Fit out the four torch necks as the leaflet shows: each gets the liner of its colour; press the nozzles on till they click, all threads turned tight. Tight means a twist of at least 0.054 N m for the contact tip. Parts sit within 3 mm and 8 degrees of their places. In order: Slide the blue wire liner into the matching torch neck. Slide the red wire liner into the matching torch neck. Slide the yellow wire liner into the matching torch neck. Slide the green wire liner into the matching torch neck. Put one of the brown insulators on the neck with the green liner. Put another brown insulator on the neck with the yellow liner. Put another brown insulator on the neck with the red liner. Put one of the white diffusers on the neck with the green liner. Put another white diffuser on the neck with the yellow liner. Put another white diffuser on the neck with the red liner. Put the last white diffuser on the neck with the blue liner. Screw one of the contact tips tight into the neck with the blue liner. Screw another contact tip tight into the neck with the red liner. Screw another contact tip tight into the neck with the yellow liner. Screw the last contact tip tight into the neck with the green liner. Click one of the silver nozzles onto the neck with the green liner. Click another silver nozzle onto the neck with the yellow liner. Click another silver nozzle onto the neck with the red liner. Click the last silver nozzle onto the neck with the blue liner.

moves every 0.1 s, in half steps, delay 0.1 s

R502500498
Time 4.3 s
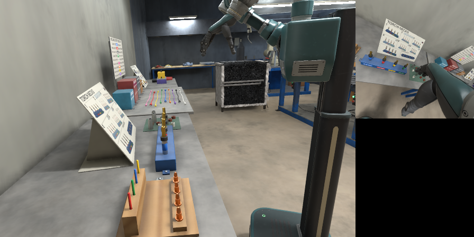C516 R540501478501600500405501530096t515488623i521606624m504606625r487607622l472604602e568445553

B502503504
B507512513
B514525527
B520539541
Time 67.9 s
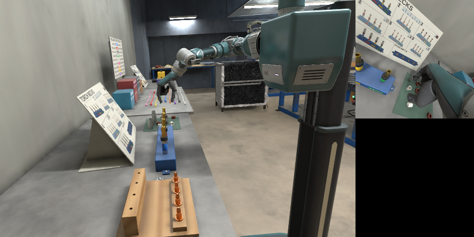C516 R483556519501600500400501504024t514520624i515574626m507544574r490539565l479539559e576495564

R510554606502522502500
R510554606500522500500t500501500i500499500
R512554607500522500500
R512556605500522500500
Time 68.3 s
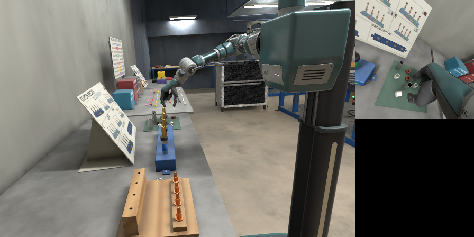C516 R485567541500600500402500519023t515521624i515573626m507544574r490540566l479539560e583492564

R512556605502520500500t500501500i499499500
R509554596502516500500
R507550580502512502500i500499500
R506542557500510502500
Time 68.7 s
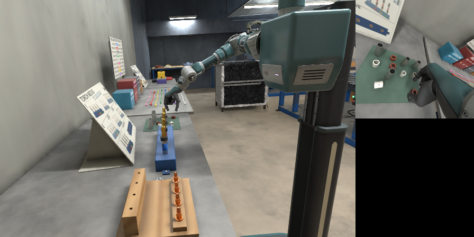C516 R487578562500600500405501532021t515522624i515572626m507544574r490540566l479539560e583492564

R506532531
R503520510
R502510500502500500500
R502504498
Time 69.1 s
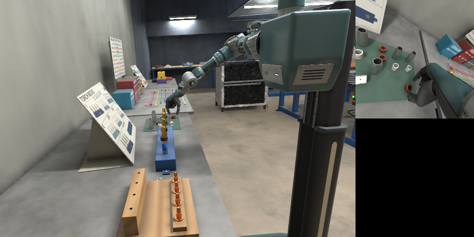C516 R488585570500600499407500536021t515522624i515572626m507544574r490540566l479539560e581493564

hold
hold
hold
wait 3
R500504498
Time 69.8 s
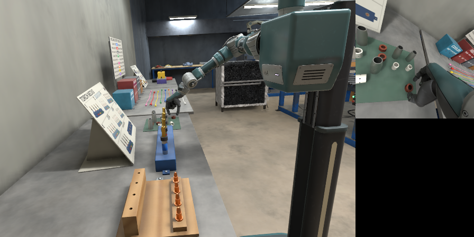C516 R488586570500600500407500536021t515522624i515572626m507544574r490540566l479539560e581493564

R502512498
R503518496
R503518496
R503514496
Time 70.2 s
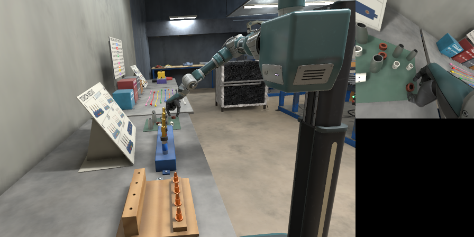C516 R488589570500600500407500536021t515522624i515572626m507544574r490540566l479539560e580494564

R502510498
R502506498
hold
R502498498500500500500
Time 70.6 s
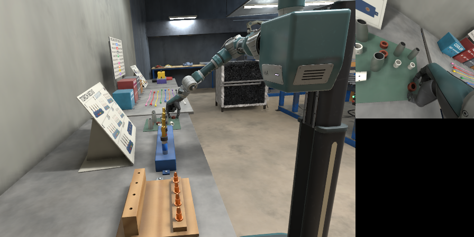C516 R488591570500600500407500536021t515522624i515572626m507544574r490540566l479539560e579495564

hold
R502498498
Rt500504500i500494500
hold
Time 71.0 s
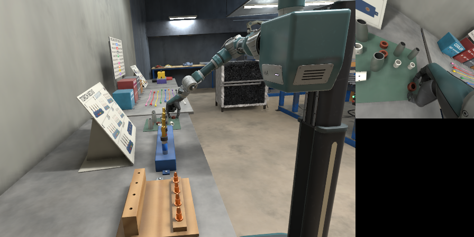C516 R488591570500600500407500536021t515522624i515572626m507544574r490540566l479539560e579495564

Rt500504500i500494500
Rt500504500i500494500
Rt500504500i500494500
Rt500504500
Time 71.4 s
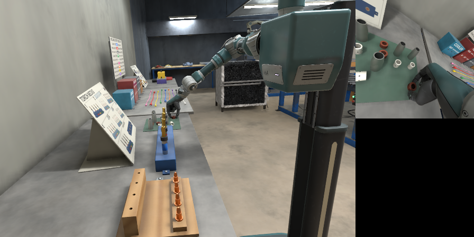C516 R488591570500600500407500536012t515527624i515564626m507544574r490540566l479539560e579495564

Ri501494498
Rt500504499i501493498m500500497r500500497l500500498
R503492496t501505498i501494498l500500497
R503480494m500500497r500500497
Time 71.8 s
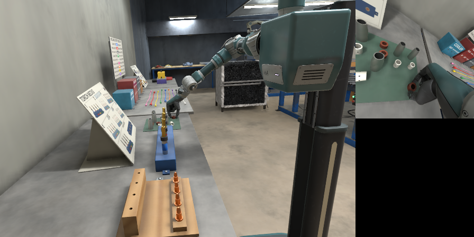C516 R488591570500600500407500536011t515527625i515562626m507544572r490540564l479539558e579495564

R501464480500498500500m500500497r500501497l501501498
R498454453500494500500e518496502
R496446427500490500500
R494440406500486500500i500496499m500500498r500501499l500501498
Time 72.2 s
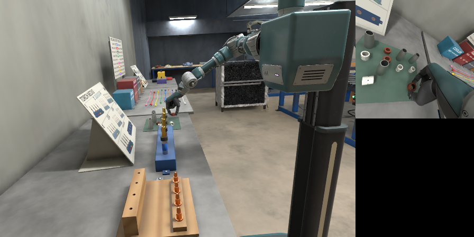C516 R487584564500600500406500534011t515527624i515562626m507544569r490541561l479540556e581493564

R492436396500482500500
R493438390500480500500
R492440392500478500500
R493442390500478500500
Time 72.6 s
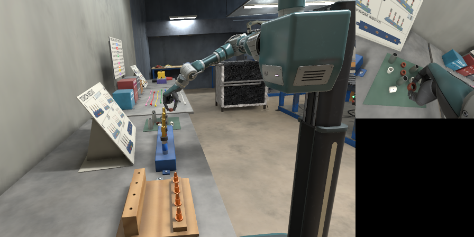C516 R486571544500600500402500522011t515527624i515562626m507544567r490541560l479541554e583493564

R491442390500478500500
R491442390500478500500
R493442390498478500500
R493444390498480498500
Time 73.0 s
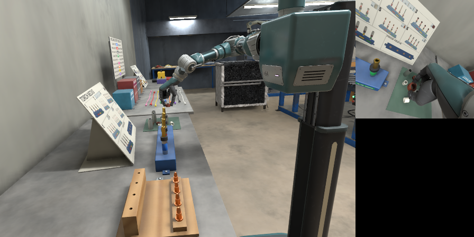C516 R483560523500600500400500507011t515527624i515562626m507544567r490541560l479541554e578494564

R492448392500482498500e440514494
R494454398500484500500e433512489
R496464413500488500500e443506490
R499482435
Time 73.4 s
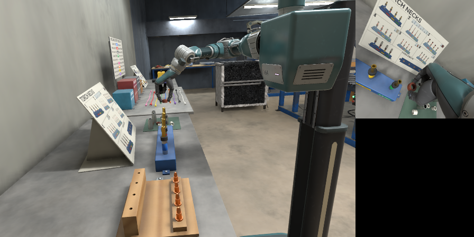C516 R482550502500600500400500495011t515527624i515562626m507544567r490541560l479541554e567497562

R499496462500496500500
R500506482
R501506494
R502504498
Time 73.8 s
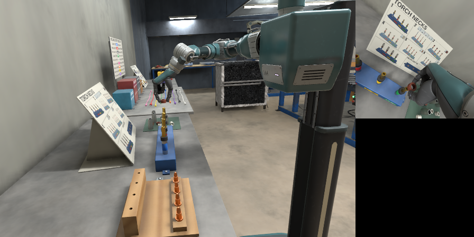C516 R481550495500600500400500493011t515527624i515562626m507544567r490541560l479541554e560499560

hold
hold
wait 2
Rt500505499i501495498r500500499
hold
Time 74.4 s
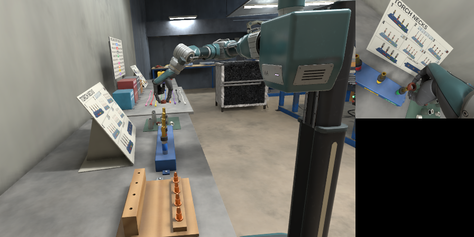C516 R481550495500600500400500493011t515527624i515562626m507544567r490541560l479541554e560499560

hold
hold
R502504498500500502500
R500508498
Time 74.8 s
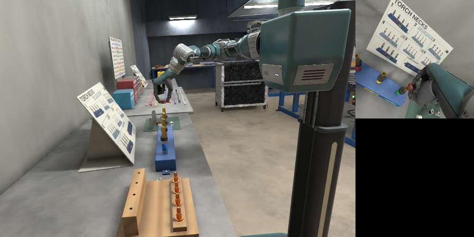C516 R481550495500600500400500493011t515527624i516562625m507544567r490541559l479541554e560499560

R500516498500500502500
R500520498
R502522498
R502520498
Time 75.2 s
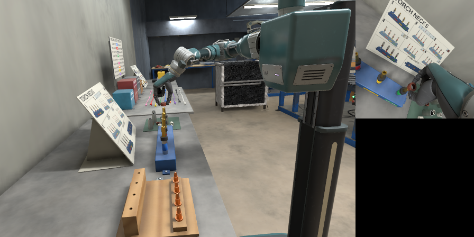C516 R481554496499600500400499493011t515527624i516562625m507544567r490541559l479541554e560499560

R503524496500500502500
R503530496
R502536498
R502534498
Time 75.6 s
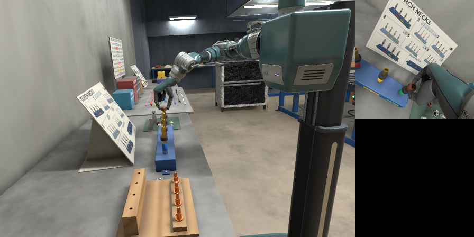C516 R481559495498600499400498493011t515527624i516562625m507544567r490541559l479541554e560500560

R502526498
R502516498
R502508498
hold
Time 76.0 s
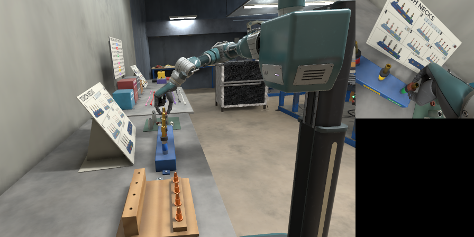C516 R481564495498600499400498492011t515527624i516562625m507544567r490541559l479541554e559502560

hold
hold
R502500498t500502500i500498500
R502502498t501500500i500499500
R502500498t500499500i500501500
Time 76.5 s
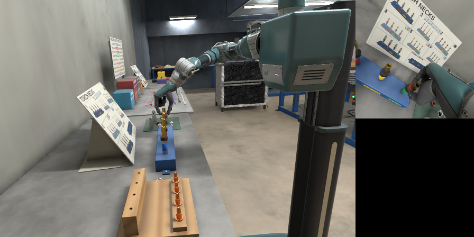C516 R481564495498600499400498493012t515527624i515563625m507544567r490541559l479541554e559502560

Rt500498500i500501500
R502496498t500498500i500502500
R502494498t500497500i500503500
R502484498t500497500i500506500m500500502r500500501l500500501
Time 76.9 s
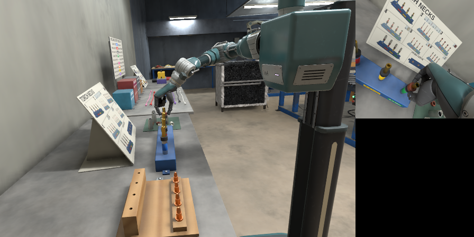C516 R481564495498600499400498493014t515525624i515564625m507544567r490541559l479541554e559502560

R502472498t500498500i500506500r500499503
R502454498m500501503r500499505l500500503
R499444504500502500500m499500505
R489450523502508500500
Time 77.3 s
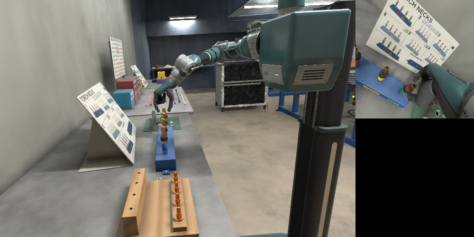C516 R481559496498600499400498493020t515522624i516571625m507544569r490540562l478541555e560501560

R475466547504514499500m500500502r500500502l500500502
R464486574508522499500m500500501
R453500593512528498500l500499501
R450516598514534498500l501499501
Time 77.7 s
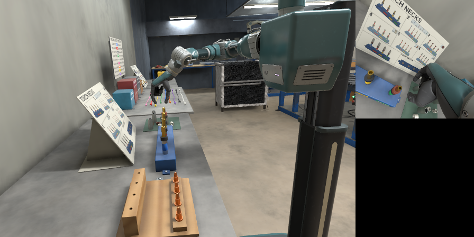C516 R476552504499600502400499501021t515522624i516571625m506544573r490540566l478541558e561499561

R451530596515538496500m500500501
R453548591515540496500e467508490
R454560587515538496500
R457566579513534496500
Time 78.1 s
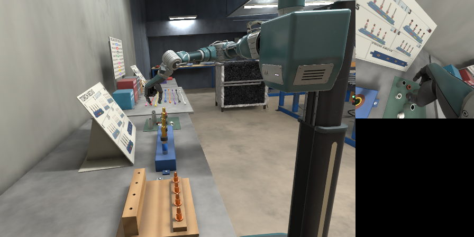C516 R466558524504599511404501526021t515522624i516571625m506544574r490540566l479540559e557501559

R464568570511528495500
R475560549508520497500
R486548530506512501500
R494530511
